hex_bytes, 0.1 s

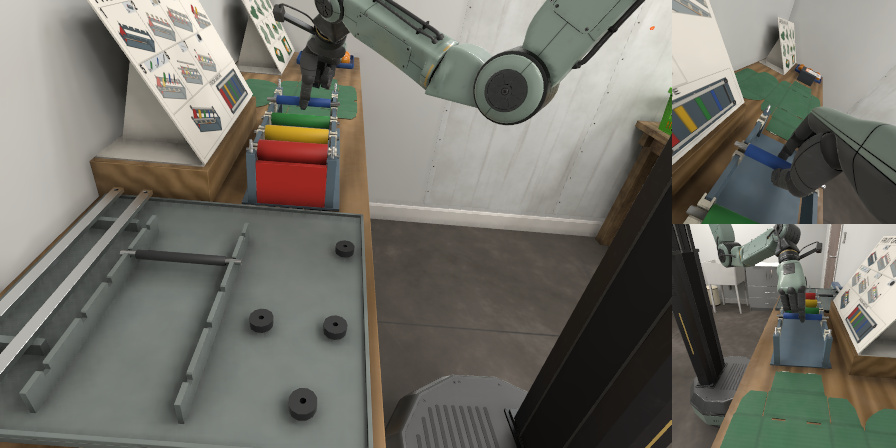R -48 291 942, -20 98 1, 5 0 100, 6, tips 19 37 148, 21 70 150, 8 54 76, -14 52 67. Base. Camera 1268, 4 55 83, 100 -8 0

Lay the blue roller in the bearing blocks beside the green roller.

7FD80481A800800800FFF800800800800800800800800800800800800800800800
